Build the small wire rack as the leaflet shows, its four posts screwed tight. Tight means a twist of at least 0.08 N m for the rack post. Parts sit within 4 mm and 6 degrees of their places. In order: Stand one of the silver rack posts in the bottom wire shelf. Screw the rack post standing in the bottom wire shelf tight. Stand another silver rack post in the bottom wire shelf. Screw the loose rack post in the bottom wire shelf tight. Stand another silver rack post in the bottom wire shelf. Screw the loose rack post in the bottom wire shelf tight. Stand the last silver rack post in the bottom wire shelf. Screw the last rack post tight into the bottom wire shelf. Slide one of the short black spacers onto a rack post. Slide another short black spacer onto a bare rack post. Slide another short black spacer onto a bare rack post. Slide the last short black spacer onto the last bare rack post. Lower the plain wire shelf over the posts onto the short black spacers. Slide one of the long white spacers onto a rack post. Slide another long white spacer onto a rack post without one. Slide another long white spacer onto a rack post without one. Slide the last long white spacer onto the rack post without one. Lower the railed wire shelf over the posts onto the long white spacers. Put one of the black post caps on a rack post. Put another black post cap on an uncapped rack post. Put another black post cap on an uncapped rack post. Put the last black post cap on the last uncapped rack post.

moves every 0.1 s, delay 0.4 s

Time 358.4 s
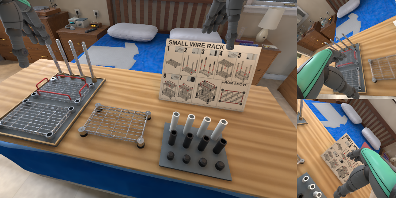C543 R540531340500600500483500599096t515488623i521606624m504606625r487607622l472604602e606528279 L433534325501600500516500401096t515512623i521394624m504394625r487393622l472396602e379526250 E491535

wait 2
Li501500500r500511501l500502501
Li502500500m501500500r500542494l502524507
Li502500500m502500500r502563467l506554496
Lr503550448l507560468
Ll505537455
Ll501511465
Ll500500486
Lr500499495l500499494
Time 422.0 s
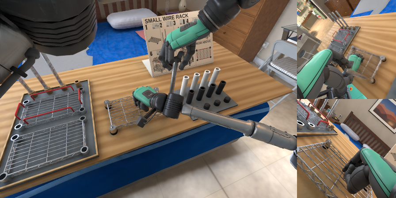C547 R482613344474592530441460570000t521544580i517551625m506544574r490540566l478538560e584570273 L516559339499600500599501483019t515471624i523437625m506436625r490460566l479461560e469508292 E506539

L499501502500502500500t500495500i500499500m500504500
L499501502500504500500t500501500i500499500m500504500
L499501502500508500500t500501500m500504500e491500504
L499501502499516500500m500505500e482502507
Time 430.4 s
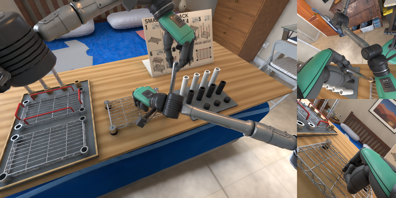C547 R481613344474592530441460570000t521544580i517551625m506544574r490540566l478538560e583570273 L516560340501600500422501562006t517464625i525440627m506446625r490457556l478459551e438528303 E506539

L498501502500452500500t499505499i499496499m500494500l500500501e452492492
L498500501500446500500t499507499i499494498m500491500r500501502l500501503
L498500501500445499500i499496499m500494501r500501506
L499501500500446499500t500503500i499499500r500501505l501502506e475472487
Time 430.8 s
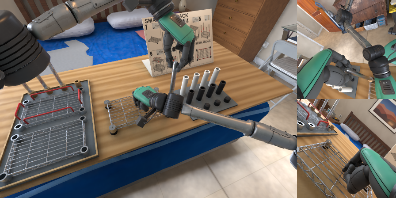C547 R482613343474592530441460570000t521544580i517551625m506544574r490540566l478538560e584570273 L516560340500600501411500546010t516466625i525438627m506443625r490458556l478459551e435528303 E506539

L500500500500448499500i500502500l501500504
L500500500500448500500i500502500r500500502l500500502
L501501501500447500500t500499500r500500502l500500502e515468495
L501501502500445500500r500500502
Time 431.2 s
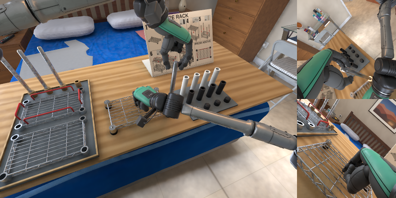C547 R482613344474592530441460570000t521544580i517550625m506544574r490540566l478538560e584570273 L515560340500600501403500475023t515472624i524432625m506435625r490459560l478460554e419523299 E506539

L500500502500443500500r500500502e537473499
L500500501500443500500r500500502l501500501
L500501501500442501500e553484500
L501501501499442501500r500500501
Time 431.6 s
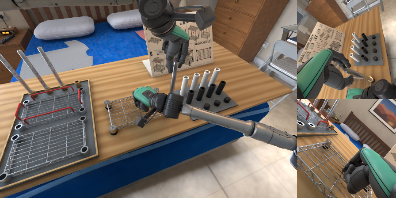C547 R482613344474592530441460570000t521544580i517550625m506544574r490540566l478538560e584570273 L515560340500600501445500417022t515472625i524434625m506435625r490459563l478460558e418511296 E506539

L501501502499442501500l500500501
L502501501499443501500e556507498
L502501501499443501500e552522501
L502501500499447501500t500498500i500501500m500501500
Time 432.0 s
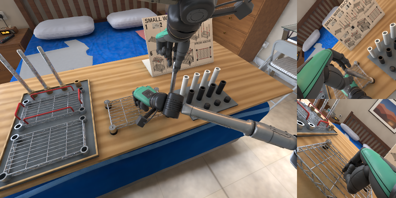C547 R482613343474592530441460570000t521544580i517550625m506544574r490540566l478538560e584570273 L515560339500600501521501402022t515472624i524434625m506435625r490459565l479461559e434502295 E506539

Ri500500499 L500503500498457501500t500493498i499503499m500503498r500500499l500500499e538518496
Ri500501500 L500502500499470501500t500498500i500501500m500501500r500501500l500501500e529502490
L500501501499482501500t500501500i500501500
L500501502499491500500r500500501e511498494
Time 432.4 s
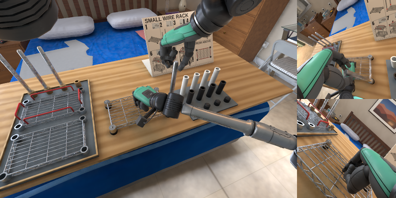C547 R482613344474592530441460570000t521544580i517550625m506544574r490540566l478538560e584570273 L516559339500600501584500446022t515472624i524434625m506435625r490459566l479461560e455505295 E506539

hold
L499501502500499500500l500499500
hold
L500501502
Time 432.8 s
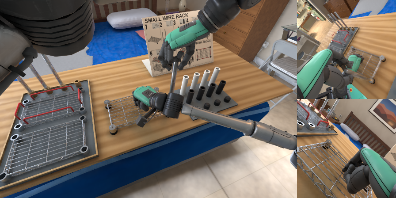C547 R482613343474592530441460570000t521544580i517551625m506544574r490540566l478538560e584570273 L516559338499600500598501482018t515470624i524436625m506436625r490460566l478462560e468509293 E506539

hold
hold
L500501502500501500500t500496500i500504500m500505500
L501501502
L501500502500501500500t500496500i500504500m500505500
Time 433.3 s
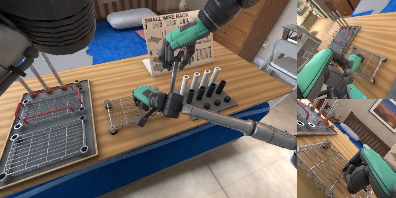C547 R482613343474592530441460570000t521544580i517551625m506544574r490540566l478538560e584570273 L516559338499600500599501484019t515470624i524436625m506436625r490460566l478461560e469508292 E506539

L500501502499502500500t500496500i500504500m500505500
L500501502499504500500i499500500m500505500
L500501502500507500500t500501500i500499500m500503500e492502504
L499501502500515499500t500493498i499504499m500503498r500500499l501500499e483501508
L499502502499523499500t501487495i499509497m500506496r500500497l501500497e476504511
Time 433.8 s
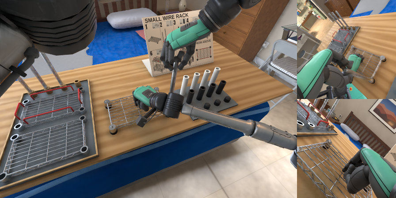C547 R482613343474592530441460570000t521544580i517551625m506544574r490540566l478538560e584570273 L516559338499600500598501483011t515467624i524440625m506441625r490460566l478461560e469508292 E506539

L499501502499531500500t501486495e470504511
L499500503500535500500i499508497r500500497l501500497e469495507
L499500503500537499500t499487496r500500497l501500498e468485502
L499500503500537499500i498509497r500500497l500500498
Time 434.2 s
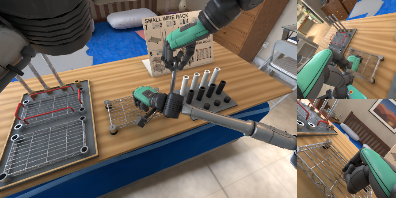C547 R482613344474592530441460570000t521544580i517551625m506544574r490540566l478538560e584570273 L516560339499600500596501472009t516466624i524440626m506443626r490460566l479461560e466508294 E506539

L499501503500538499500t496488496r500500497l500500498
L499500503500538500500m500503499r500500497l500500498
L499500503500538500500t494486495i498511497m500503499l500499498
L499500503500536499500t494484494i498512496r500499498l500499498
